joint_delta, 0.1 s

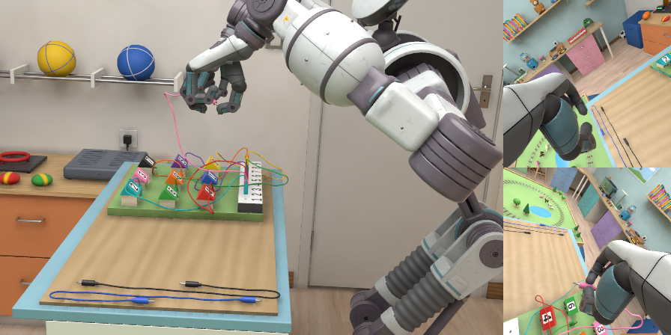R joints 148 42 -102 127 83 -56 40, 592 12 349, 9 -6 -99, 65 76 1, 0, tips 25 45 133, 27 72 135, 9 56 79. L joints -3 84 65 128 86 -87 33, 521 457 407, 1 0 -100, -100 0 -1, 7, tips 24 -38 133, 26 -78 135, 8 -54 93. Torso joints 411. Base. Camera 325 1766 688, 8 -96 -28, -99 -10 5

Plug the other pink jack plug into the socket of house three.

R501498500499502496499500t500505498i501495497m500500500 L501499501501500499500501t500500500i500500500m500500500 B500500500
